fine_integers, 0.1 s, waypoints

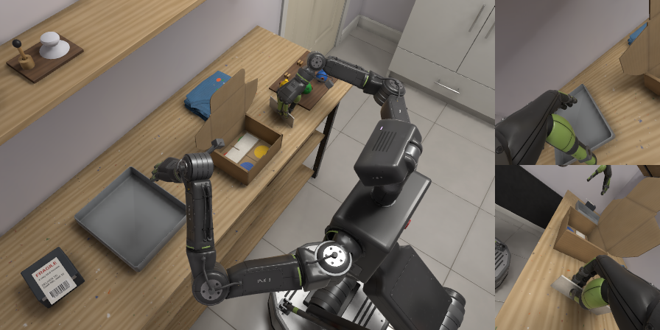R 488 -262 846, 1 12 -99, 27 96 12, 0, tips 15 38 124, 24 53 126, 6 52 125, -10 43 56, -22 41 51. L 513 289 1007, 0 0 -100, -100 0 0, 96, tips 15 12 123, 21 -106 124, 4 -106 125, -13 -107 122, -28 -104 102. Base. Camera -9 693 2015, 33 -47 -82, -80 -61 3
48822,-26219,84639,-4271,-31027,-1882,0,1488,3842,12402,2388,5257,12565,602,5235,12545,-999,4340,5570,-2186,4139,5083,51268,28940,100702,22200,-22197,-8,9600,1510,1201,12308,2108,-10565,12424,400,-10618,12530,-1252,-10691,12154,-2808,-10439,10221,0,0,0

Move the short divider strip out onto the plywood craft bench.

48850,-26224,84598,-4273,-31027,-1881,16,1489,3702,12383,2378,5426,12533,627,5403,12509,-1031,4282,5569,-2129,4098,5125,51276,28969,100687,22205,-22199,4,9600,1510,1201,12308,2108,-10565,12424,399,-10618,12530,-1252,-10691,12154,-2808,-10439,10221,7,-43,9
